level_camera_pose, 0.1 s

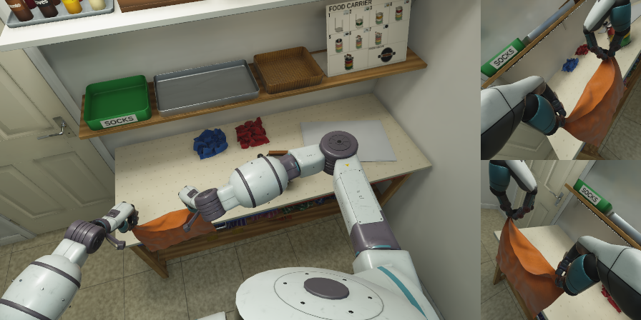R -207 996 480, -2 100 8, -65 -7 76, 0, tips 23 51 151, 30 70 154, 6 68 153. L -439 996 414, -3 100 7, -17 7 -98, 0, tips 21 -53 151, 29 -68 154, 6 -68 152. Base. Camera 2036, -2 81 58, 100 2 0
R448749370498600508435493576000t500500500i500500500m500500500 L390749354497600507483507402000t500500500i500500500m500500500 B500500500

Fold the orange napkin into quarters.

R447751375498600508435493576000t502520492i499484494m500494497 L389751359497600507483507402000t504484493i500514494m499503498
